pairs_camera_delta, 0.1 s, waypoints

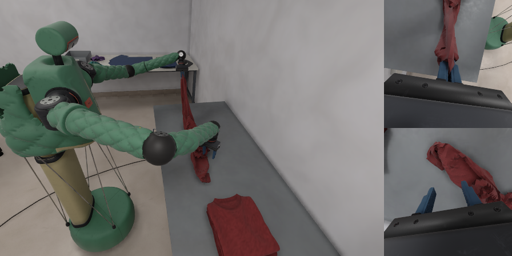R 107 169 1231, -6 81 59, -83 -36 42, 58. L -87 -459 1799, 5 99 14, -98 8 -20, 3. Base. Camera 1814, 5 -81 -58

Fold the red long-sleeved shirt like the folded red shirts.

R: position x=-1 y=+18 z=+1 rotation rx=+0.4 ry=-4.5 rz=-3.4 grip=-4 | L: position x=+0 y=+0 z=+1 rotation rx=-0.1 ry=+0.0 rz=+0.0 grip=+1 | base forward=+0 left=+0 turn_left=+0.0
